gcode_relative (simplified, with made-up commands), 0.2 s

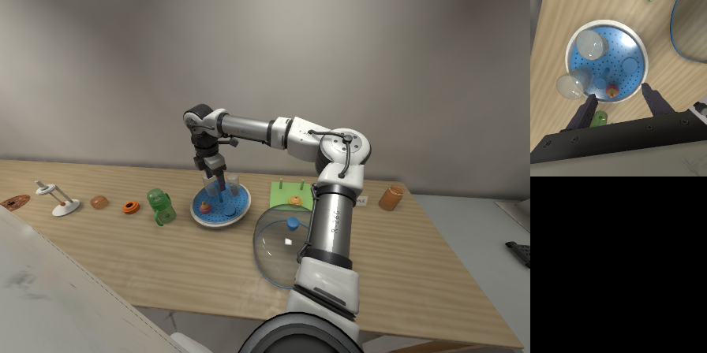R 580 394 177, 1 1 -100, -38 -92 -1, 78. Base. Head 26 41. Camera 246 37 593, 68 33 -65, 44 -90 0

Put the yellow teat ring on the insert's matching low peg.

G91 G1 X27.2 Y-39.5 Z5.9 A0.0 B0.0 C-0.8 S78.1
